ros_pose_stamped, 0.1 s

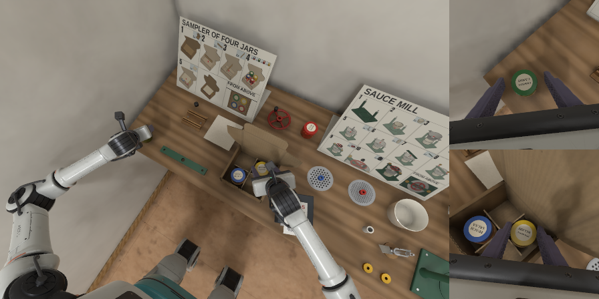R 594 -14 848, 43 39 -82, 67 -74 0, 55. L 485 504 843, 34 46 -82, 80 -59 0, 86. Base. Camera 380 -29 1624, 25 22 -94, 50 -86 -6
right_pose: {position: {x: 0.5940, y: -0.0141, z: 0.8478}, orientation: {x: -0.890, y: -0.342, z: -0.282, w: 0.109}}
right_gripper: {position: 0.0548}
left_pose: {position: {x: 0.4853, y: 0.5039, z: 0.8428}, orientation: {x: -0.851, y: -0.430, z: -0.268, w: 0.135}}
left_gripper: {position: 0.0859}
base: {forward: 0.0000, left: 0.0000, turn_left: 0.000}

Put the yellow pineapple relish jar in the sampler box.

right_pose: {position: {x: 0.5937, y: -0.0142, z: 0.8483}, orientation: {x: -0.890, y: -0.342, z: -0.283, w: 0.110}}
right_gripper: {position: 0.0698}
left_gripper: {position: 0.0459}
base: {forward: 0.0002, left: 0.0000, turn_left: 0.000}
